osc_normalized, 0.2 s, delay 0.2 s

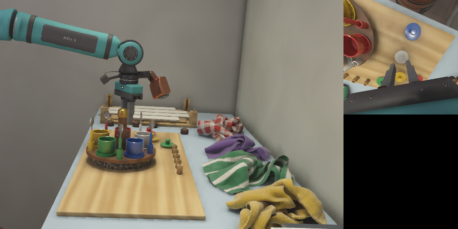R 668 76 99, 0 -1 -100, -60 80 0, 28. Camera 797 -1296 428, 2 98 -22, 100 0 7

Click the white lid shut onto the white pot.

[-0.003, 0.000, -0.002, 0.001, 0.005, -0.002, 0.49]
